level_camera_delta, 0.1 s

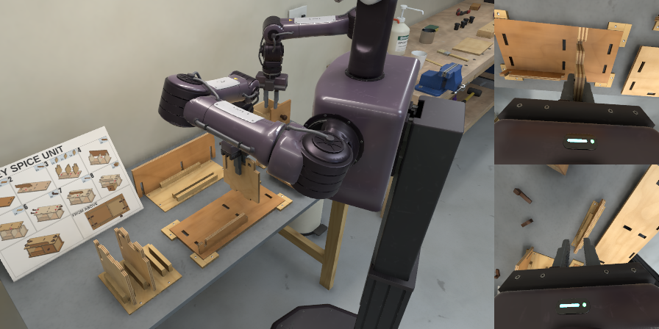R 80 692 1305, 0 100 0, 97 0 -26, 24. L -31 735 961, 0 100 0, 71 0 70, 9. Base. Camera 901, -1 60 80, 100 1 0

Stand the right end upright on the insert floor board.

R500500500 L534514533500500500492 B500500500
